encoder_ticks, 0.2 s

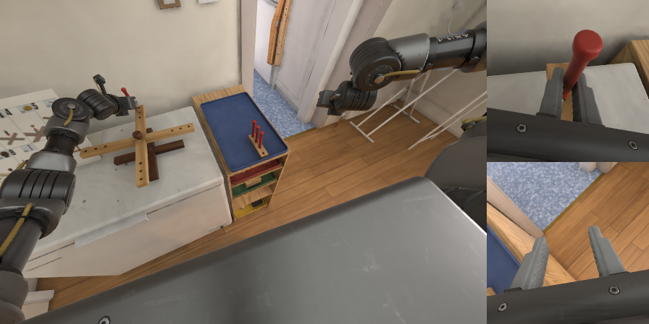R joints 122 62 -132 130 -74 -46 5, 512 -486 1080, 64 -37 -67, -50 -86 0, 46. L joints 61 18 -35 50 -34 -33 -130, 855 237 1010, 79 -20 -59, -24 -97 1, 12. Torso joints 802. Base. Head -19 57. Camera 117 -22 1485, 52 -18 -84, -32 -95 0
3432,2751,542,3532,1201,1529,2110,46,2738,2249,1653,2612,1660,1671,563,12,802,0,0,2048,1835,2696

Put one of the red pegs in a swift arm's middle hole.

3432,2751,542,3533,1201,1529,2111,46,2736,2249,1652,2616,1662,1669,565,0,802,0,0,2048,1835,2696
